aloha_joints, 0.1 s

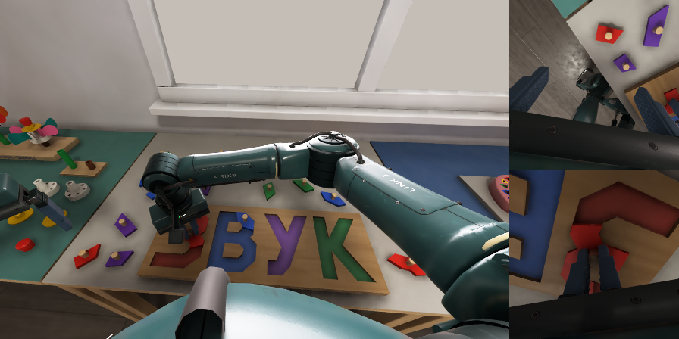R joints 76 -2 -91 85 -104 88 -112, 386 97 35, 1 0 -100, -33 94 -1, 13. L joints 97 83 -88 126 -84 97 -108, 337 347 169, 0 0 -100, 48 -88 0, 110. Torso joints 297. Base. Camera 110 -15 490, 71 -14 -69, -19 -98 0
[1.693, 1.449, -1.536, 2.192, -1.466, 1.695, -1.888, 1.00, 1.329, -0.027, -1.590, 1.486, -1.817, 1.542, -1.961, 0.12, 0.297, 0.000, 0.000, 0.000]

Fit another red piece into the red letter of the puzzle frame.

[1.693, 1.449, -1.536, 2.191, -1.466, 1.694, -1.888, 1.00, 1.324, -0.026, -1.594, 1.484, -1.821, 1.537, -1.963, 0.00, 0.297, 0.000, 0.000, 0.000]
